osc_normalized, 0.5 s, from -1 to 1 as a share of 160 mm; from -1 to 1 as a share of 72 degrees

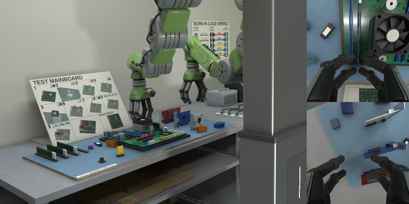R 492 -335 980, 0 0 -100, 26 97 0, 56, tips 19 -36 146, 18 36 147, -18 36 147, -18 -36 147. L 577 -77 919, -2 0 -100, -1 100 0, 9, tips 18 12 146, 18 -13 147, -18 -10 146, -18 10 146. Base. Camera -613 968 1258, 72 -68 -16, -69 -72 -4

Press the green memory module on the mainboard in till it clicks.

[0.000, 0.000, 0.000, 0.000, 0.000, 0.000, 0.11, 0.000, 0.000, 0.000, 0.000, 0.000, 0.000, 0.000, 0.000, 0.000, 0.000, 0.000, 0.000, -0.025, -0.001, 0.141, 0.001, 0.002, -0.128, 0.84, 0.000, 0.000, 0.000, 0.000, 0.000, 0.000, 0.000, 0.000, 0.000, 0.000, 0.000, 0.000, 0.000, 0.000, 0.000]
